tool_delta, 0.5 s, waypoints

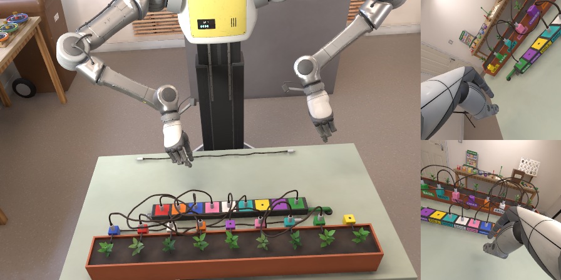R -122 863 904, 35 93 -9, -16 -4 -99, 5, tips 16 35 135, 17 66 136, 7 47 81, -11 43 72. L 332 801 935, 34 94 -1, -1 2 100, 9, tips 16 -33 134, 17 -68 136, 7 -48 80, -11 -44 71. Base. Camera 995, -4 65 76, 100 6 0

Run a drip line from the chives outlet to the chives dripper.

R366638474506492489500t500500500i500501500m500500500r500500501 L499524523499486500501t500500500i500500500m500500500r500501500 B500500500
